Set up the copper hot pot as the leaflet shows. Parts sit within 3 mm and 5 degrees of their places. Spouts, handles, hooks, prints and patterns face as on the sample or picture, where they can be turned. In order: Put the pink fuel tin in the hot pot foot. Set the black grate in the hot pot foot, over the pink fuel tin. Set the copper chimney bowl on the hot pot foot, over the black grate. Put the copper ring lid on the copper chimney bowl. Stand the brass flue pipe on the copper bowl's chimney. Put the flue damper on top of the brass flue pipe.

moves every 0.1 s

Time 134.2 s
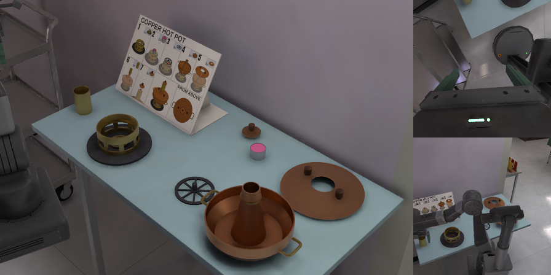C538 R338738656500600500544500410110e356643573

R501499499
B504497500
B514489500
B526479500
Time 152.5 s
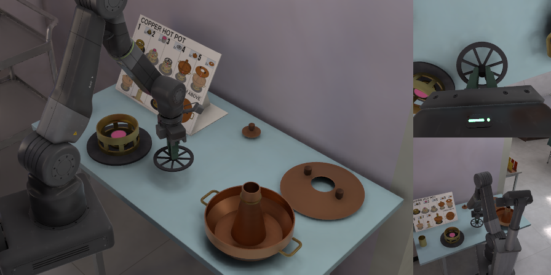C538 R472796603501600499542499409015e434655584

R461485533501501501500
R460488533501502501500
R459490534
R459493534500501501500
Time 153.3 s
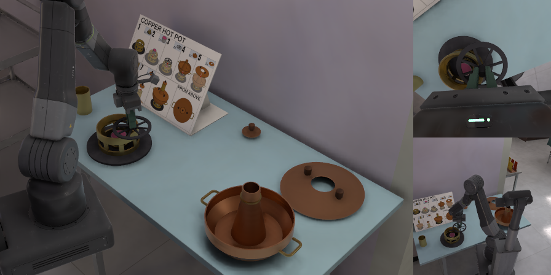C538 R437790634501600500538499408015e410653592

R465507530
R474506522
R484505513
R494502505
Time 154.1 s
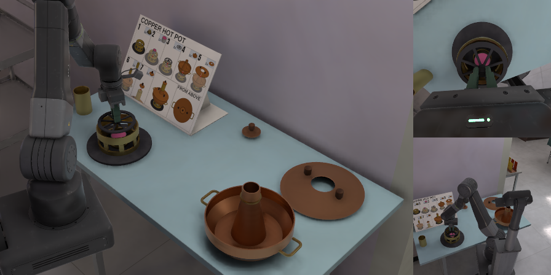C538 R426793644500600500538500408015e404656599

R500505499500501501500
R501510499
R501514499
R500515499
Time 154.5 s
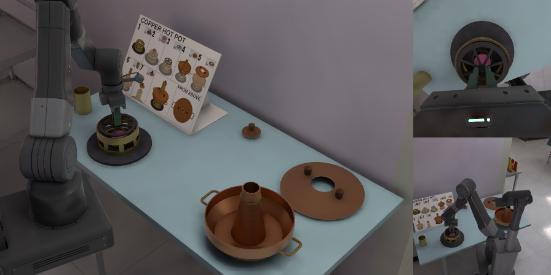C538 R426797644500600500537500407015e405659602

R500513499
R500509499
R500505499
R500502499500500500515
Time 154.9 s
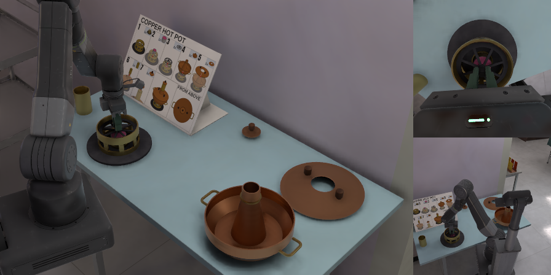C538 R426802644500600500538500407015e405661606

hold
hold
hold
hold
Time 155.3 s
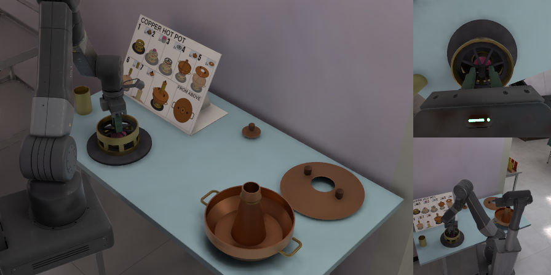C538 R426802644500600500538500407030e405661606

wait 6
R501499498
hold
R500500499
hold
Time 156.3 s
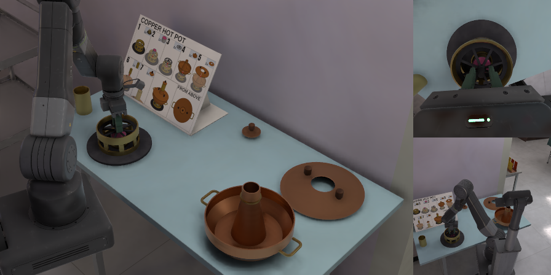C538 R426802644500600500537500407030e406661606

R500498499
R500492499
R500484499
R501471499
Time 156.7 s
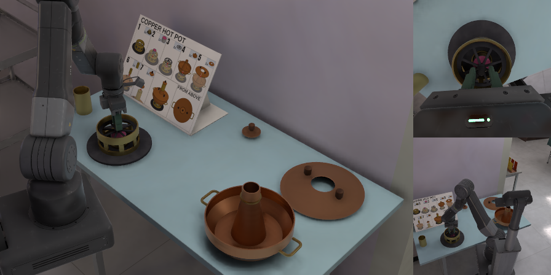C538 R426799644500600500538500407030e405659603

R503459496500500500540
R510455488500499500540
R519458480500499500540
R527465473500500500540
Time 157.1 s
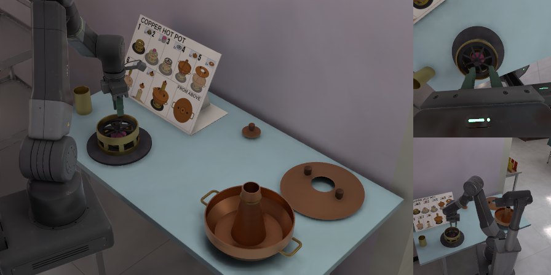C538 R430781640500600500538500408040e406650587

R532472468500500500532
R535479465499499500500
R536483464
R537486463500499499500
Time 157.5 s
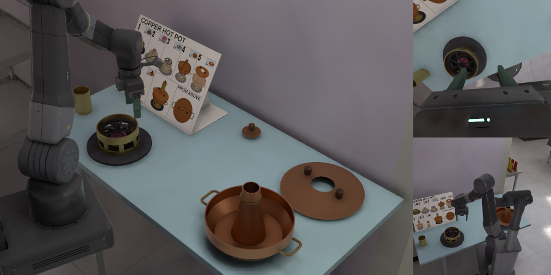C538 R445771625499600500539500408072e410645572

R537488462500499499500
R538490462
R538492462499499500500
R538494462
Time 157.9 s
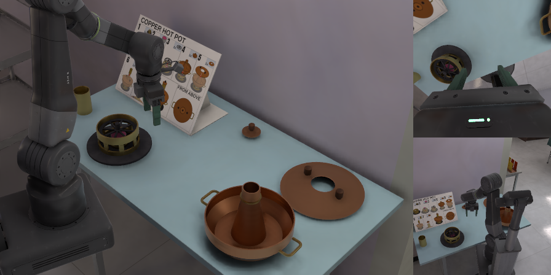C538 R461766609499600500540501409072e413643563

R538495462500499499500
R538496462
R539496462499499499500
R539497462
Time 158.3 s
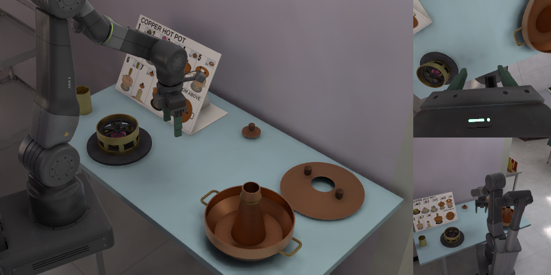C538 R477764592500600501542501409072e417643559

R539498462
R538500462499499500500
R539500462
R539501462500499499500
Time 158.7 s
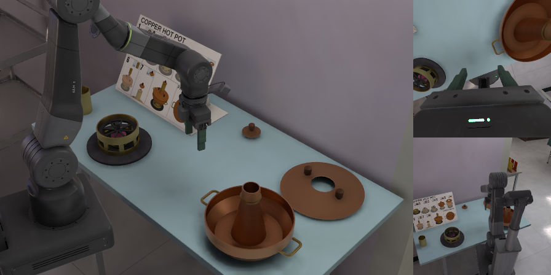C538 R493763575499600500543500410072e426644556

R539501462500499499500
R538502462
R538503463499499499500
R538504463
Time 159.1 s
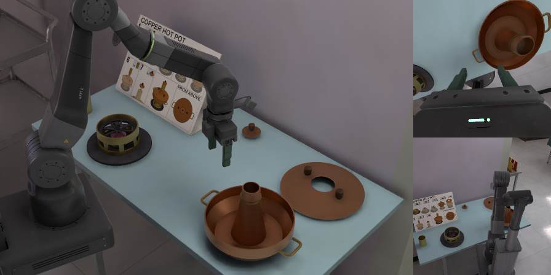C538 R510764559500600500544500410072e438648553

R538504463
R536505464500500500500
R532506468
R522506477
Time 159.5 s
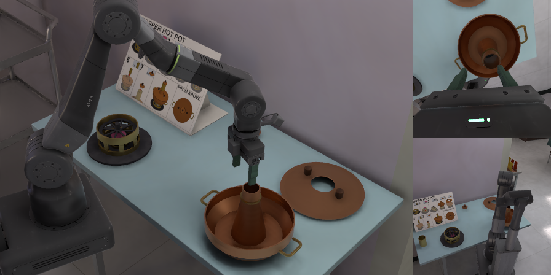C538 R526766543500600501544501410072e451653549

R512505487
R505502494
hold
hold
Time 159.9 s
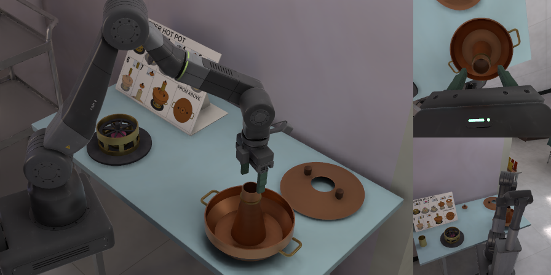C538 R529768539500600500544500410072e454655547

hold
hold
hold
R497499502
hold
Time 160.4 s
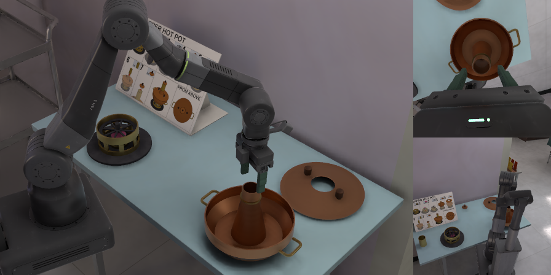C538 R529768540500600500544500410072e454655548

hold
hold
R499506500
R499513500
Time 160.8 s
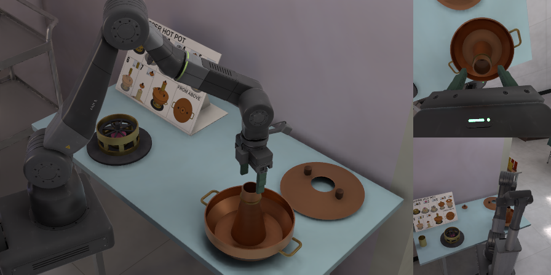C538 R529770540500600500544500410072e454655548

R499520500
R498524500
R498520500
R499512500
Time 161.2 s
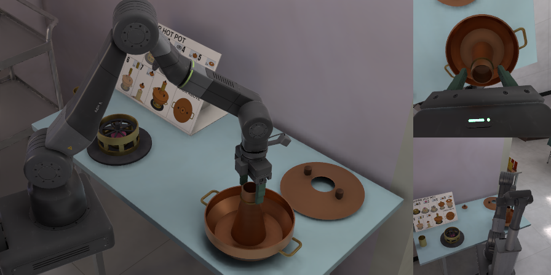C538 R529779540500600500544500410072e459658548

R499505500
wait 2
R499499500500500500460
R499500500500500500460
R498500500500500500460
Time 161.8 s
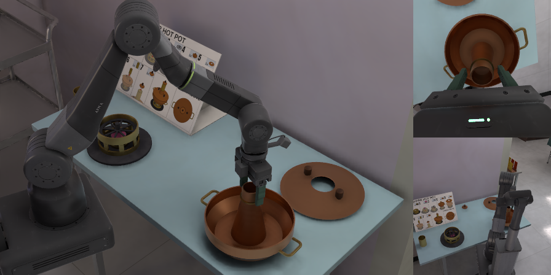C538 R529780540500600500544500410066e460659548

R498499500500500500460
R499499500500500499460
R499499500500500499490
R499496500500500500490
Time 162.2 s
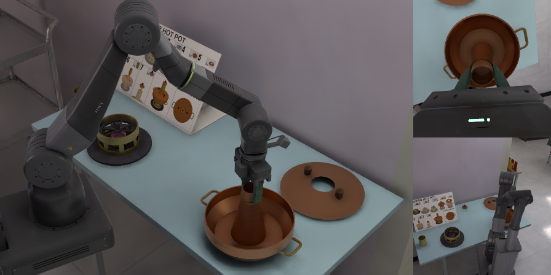C538 R529780540500600500544500410049e460659548

R499491500500500500490
R494484504
R486477512
R476471523500501500500
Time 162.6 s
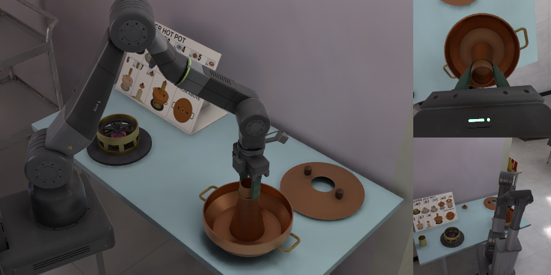C538 R526776542500600500544500410049e456656549

R468472531
R464476536500501500500
R462479537500502500500
R461480538500502500500
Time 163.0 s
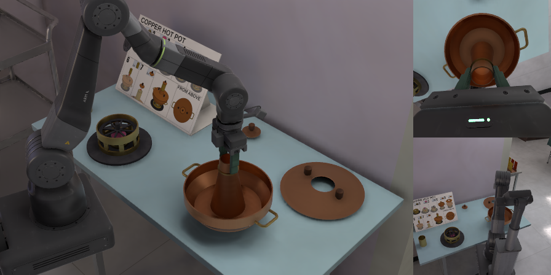C538 R512766557500600500542500409049e440649553

R460481538500502500500
R461482538500502500500
R461483537500502500500
R461484538500502500500
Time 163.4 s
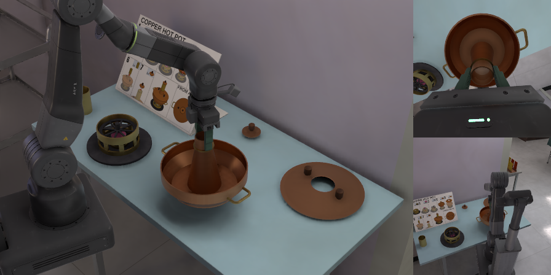C538 R495760574500600500539500408049e425644555

R461484538500502500500
R461485538500502500500
R461486538501502500500
R460486538501502500500
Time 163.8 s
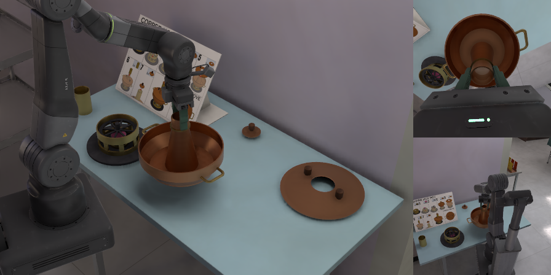C538 R479755590501600500536500407049e413641554

R460486539500502501500
R460487539500502501500
R461488539501502500500
R461489538501502500500
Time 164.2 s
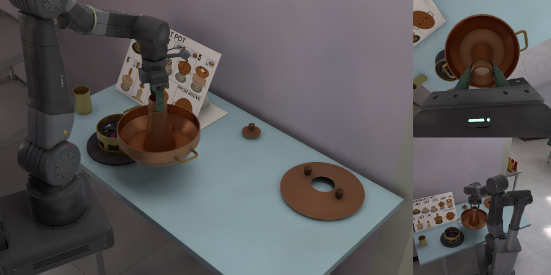C538 R462751608500600500533500405049e407641554

R461490539500502500500
R460491540500502500500
R460492540501502501500
R461494539501502501500
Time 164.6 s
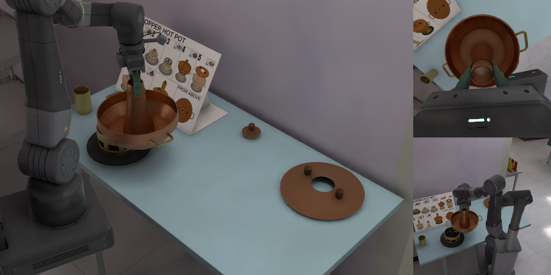C538 R445749625500600500530499404049e404641557

R461497539
R464499536
R469501530
R477501522
